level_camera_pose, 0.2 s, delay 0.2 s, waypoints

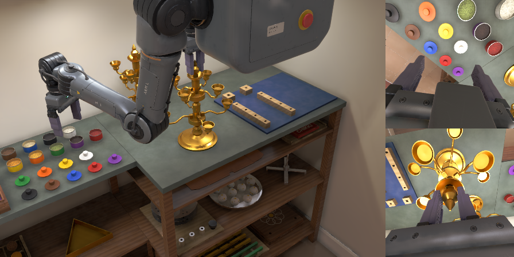R -13 606 1265, 0 100 0, -81 0 -59, 31. L -436 728 1134, 0 100 0, 36 0 93, 94. Base. Camera 898, -2 56 83, 100 3 0
R497652566500600500419500441031 L391682534500600500536500593094 B500500500

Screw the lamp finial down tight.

R497651566500600500419500441020
